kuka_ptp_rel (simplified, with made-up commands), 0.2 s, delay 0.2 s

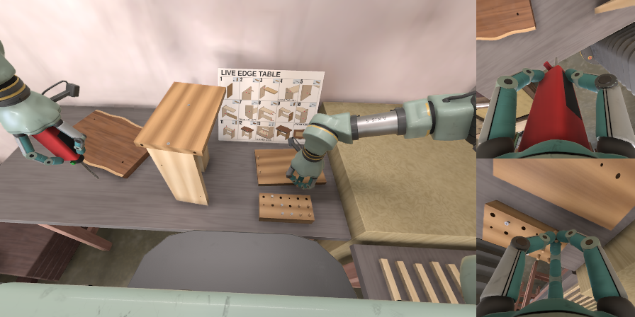R joints 93 37 -121 110 -119 73 -34, 445 -191 949, 0 -1 -100, -3 -100 1, 3, tips 0 -9 146, 9 5 146, -8 5 146. L joints 130 76 -123 114 -115 111 -92, 388 428 1160, 0 -1 -100, -1 -100 1, 39, tips 0 25 145, 20 -16 146, -30 -10 146. Torso joints 498. Base. Head 2 53. Camera 100 5 1525, 60 2 -80, 4 -100 0

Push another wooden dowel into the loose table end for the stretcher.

R: PTP_REL {A1 -1.73, A2 -0.94, A3 2.34, A4 -8.41, A5 2.35, A6 1.41, A7 6.58}
R: GRIP(0.0)
L: GRIP(24.5)
